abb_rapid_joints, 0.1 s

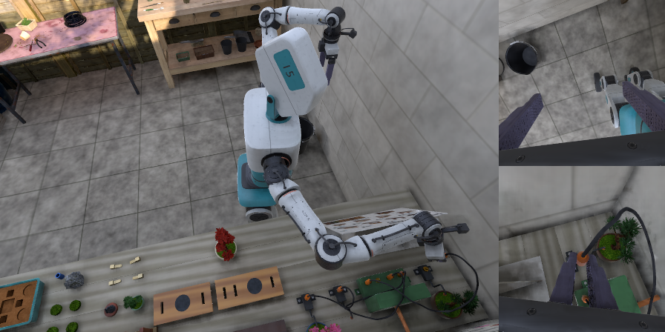R joints 103 68 -98 85 76 -65 35, 614 -491 256, 54 -14 -83, -26 -97 0, 17. L joints 0 129 33 109 -41 102 -144, 309 314 442, 0 0 -100, 0 -100 0, 128. Torso joints 397. Base. Camera -16 -761 1273, -4 56 -83, 100 -2 -6
T_ROB_R: MoveAbsJ [102.8,68.0,-98.3,84.9,75.7,-65.3,35.2], vmax, fine, tool0;
T_ROB_R: g_MoveTo 16.8;
T_ROB_L: MoveAbsJ [-0.1,129.2,33.4,108.8,-41.3,101.7,-143.7], vmax, fine, tool0;
T_ROB_L: g_MoveTo 128.0;
Set_torso [396.7];
Set_base [0.0,0.0,0.0];

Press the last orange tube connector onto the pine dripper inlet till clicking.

T_ROB_R: MoveAbsJ [97.9,62.6,-99.0,78.3,74.6,-59.7,35.8], vmax, fine, tool0;
T_ROB_R: g_MoveTo 0.0;
T_ROB_L: MoveAbsJ [-0.1,129.2,33.4,108.8,-41.3,101.8,-143.7], vmax, fine, tool0;
Set_base [0.2,0.0,0.0];
